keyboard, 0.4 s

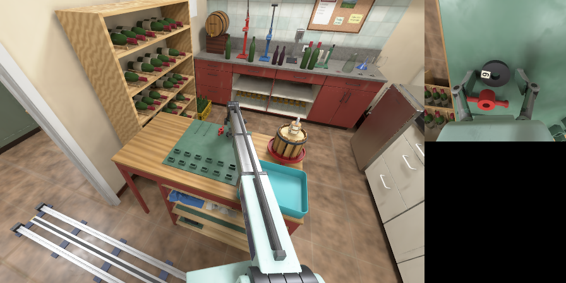R 129 807 932, 1 100 1, -9 1 -100, 78. Base. Camera 828, 0 69 73, 100 0 0

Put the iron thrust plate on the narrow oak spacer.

> f1 x32
